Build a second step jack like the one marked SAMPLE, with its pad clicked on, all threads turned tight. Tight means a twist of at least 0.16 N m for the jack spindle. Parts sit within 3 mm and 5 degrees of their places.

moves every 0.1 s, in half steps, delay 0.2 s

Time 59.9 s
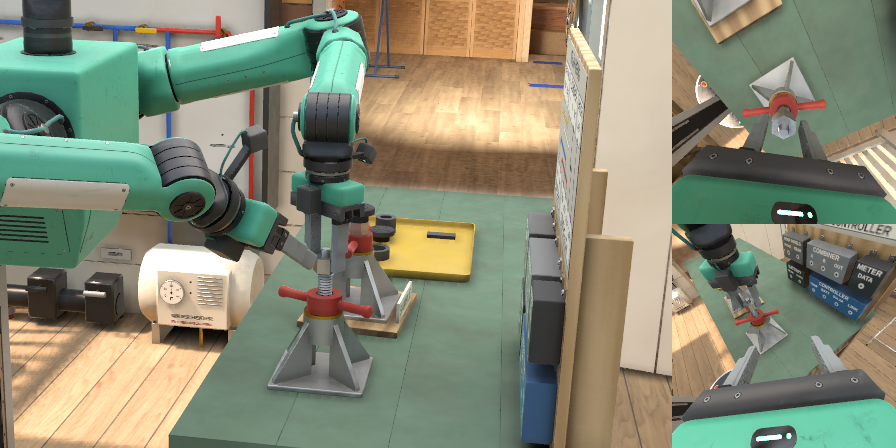C516 R490602587553557563576500436078e378558512 L502624639500600500570500428034e504554731

L498500502500586500500
L498502502500610502500
L498504502500612502500
L498504500502612502500
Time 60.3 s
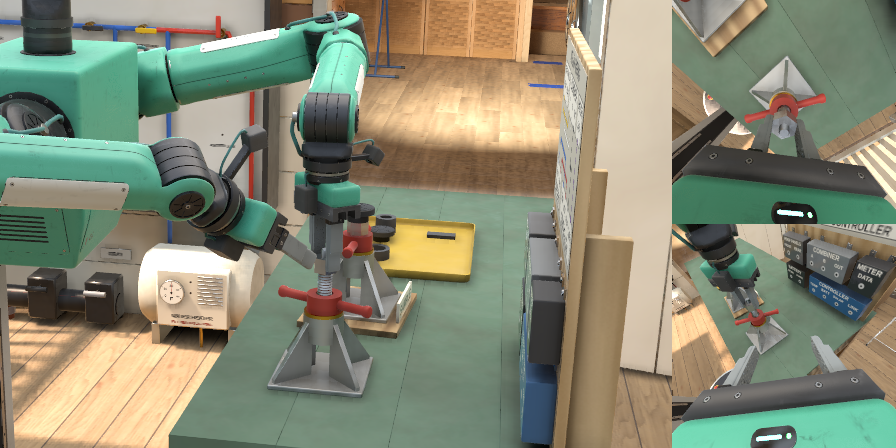C516 R490602587553557563576500436078e378558512 L501624639500600500542500409031e504556731

L498506500502614500500
L498506500500614502500
L498506502500614502500
L496506502500614502500
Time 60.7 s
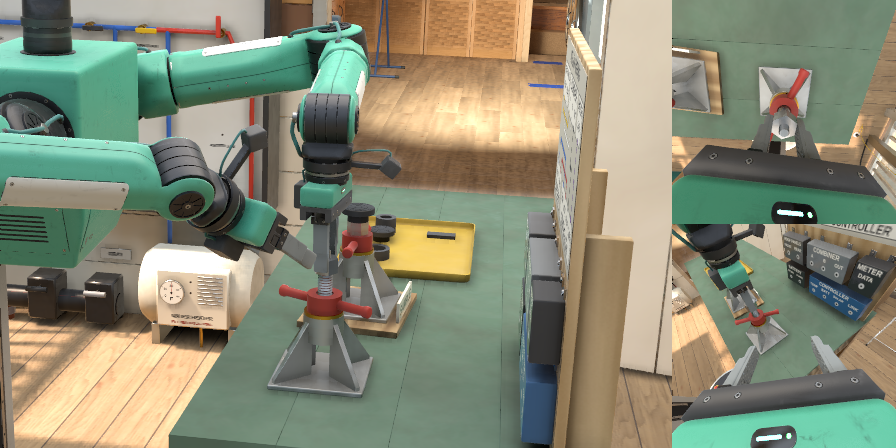C516 R490602587553557563576500436078e378558512 L502624639500600500462500408031e505560731

L496506500502614500500
L496506500502614500500e502514496
L496506502502614502500
L496506502500614502500
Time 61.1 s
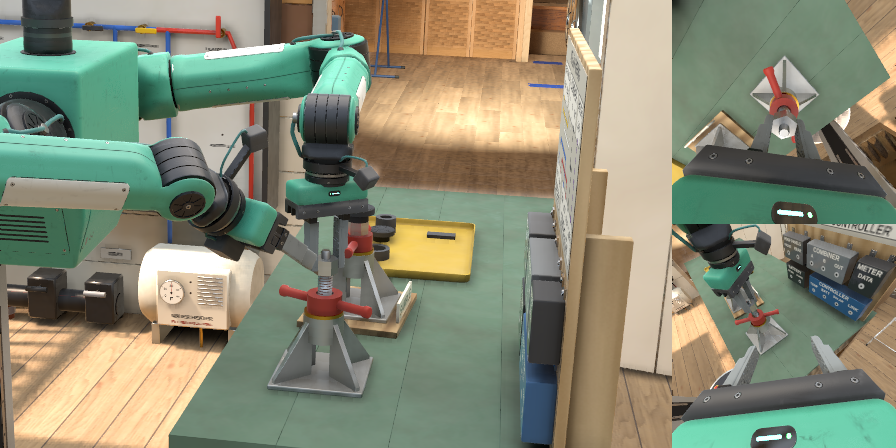C516 R490602587553557563576500436078e378558512 L502625639500600500406500466031e506564732

L496506502500614502500
L496506502502614500500
L496506502502614500500
L496506502502614500500
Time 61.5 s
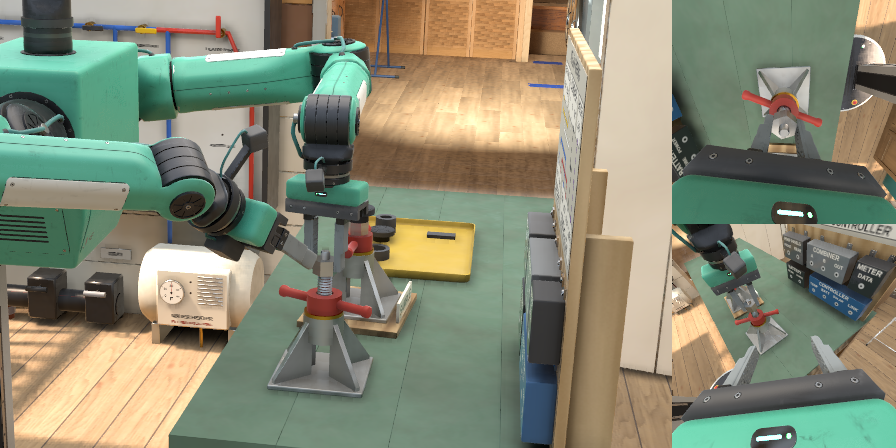C516 R490602587553557563576500436078e378558512 L502625639500600500412500547031e506566732

L496506502502614502500
L496506502500614502500
L496506502500614500500
L496506502500614500500
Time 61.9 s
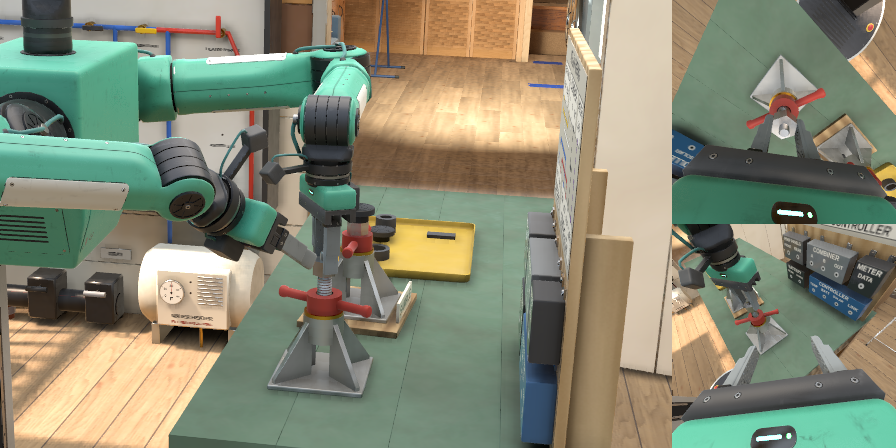C516 R490602587553557563576500436078e378558512 L502625639500600500475500597031e507569732

L498506502502612500500
L498506502502612500500
L498506504500614500500
L498506504500616500500
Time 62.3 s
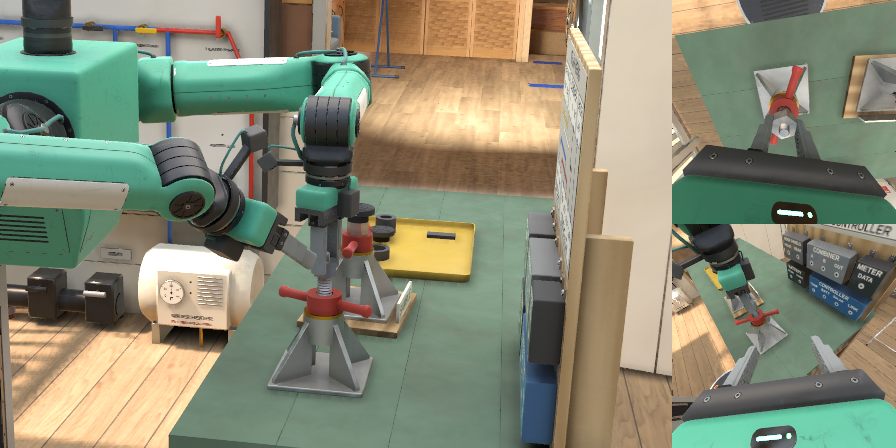C516 R490602587553557563576500436078e378558512 L502625639500600500554500584031e507571732

L498506504500608500519
L498502502500568500500
L498500502
L498494502
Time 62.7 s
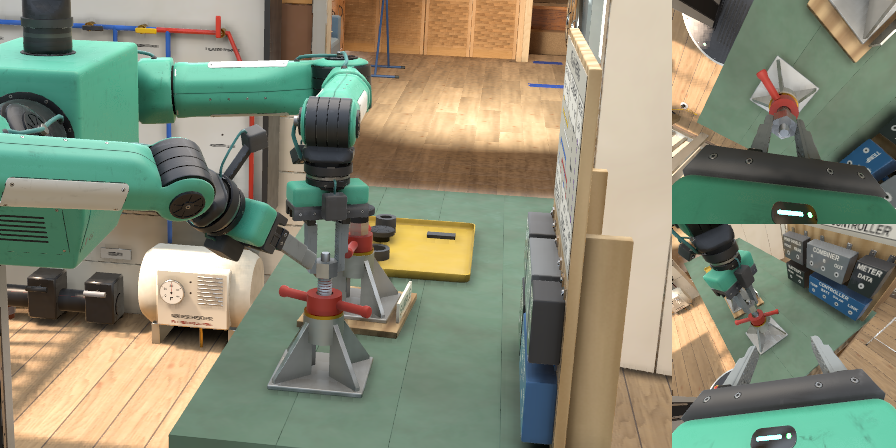C516 R490602587553557563576500436078e378558512 L502626639499600500598500522042e507573732

hold
hold
hold
hold
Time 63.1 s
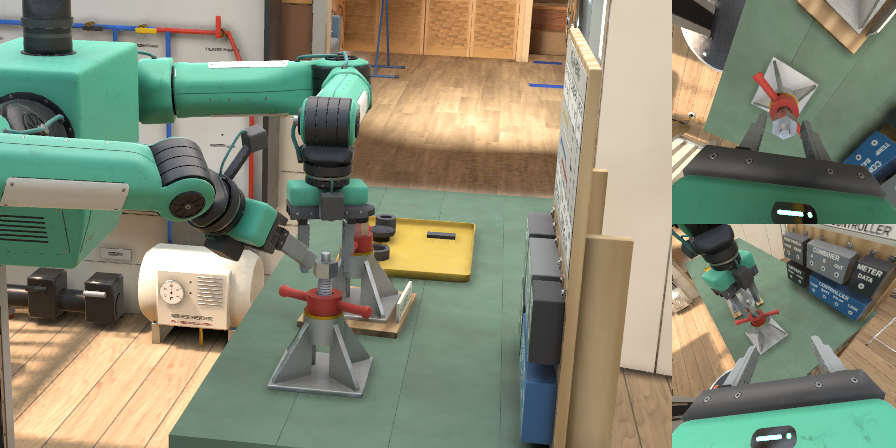C516 R490602587553557563576500436078e378558512 L502626639500600500598500518050e507573732

hold
L498500504500456498500e500492500
Re502506498 L498498504500410498500
L498498502500390500500
L496500500498390500500e498490496
L496498500498390498500
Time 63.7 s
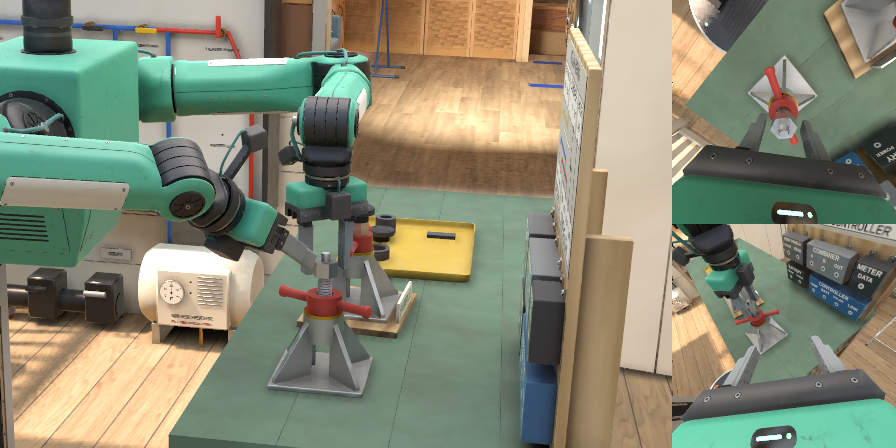C516 R490603587553557563576500436078e378557512 L502626639500600500583500556050e507572732

L498498502498390498500
L498496502498390500500
L498498502498390500500
L498498502500388500500
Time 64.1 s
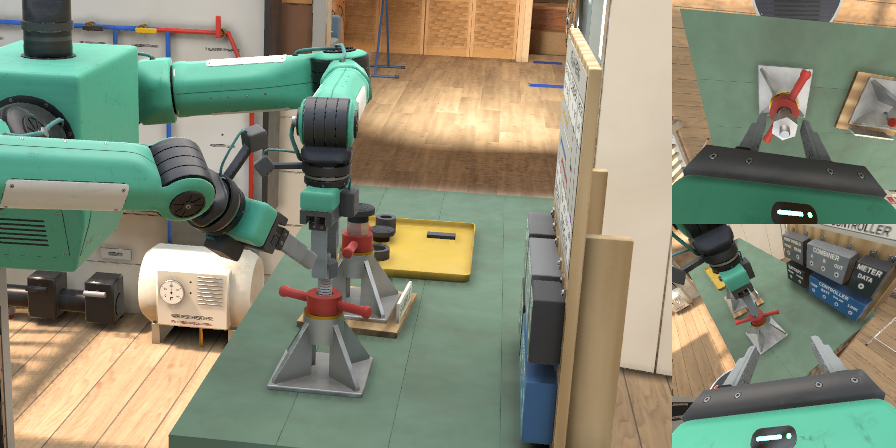C516 R490602587553557563576500436078e378559512 L501626639500600500517500599050e507570732

L498498502500388500500
L498498502498390498500
L498500502498390498500
L498498502500390500500
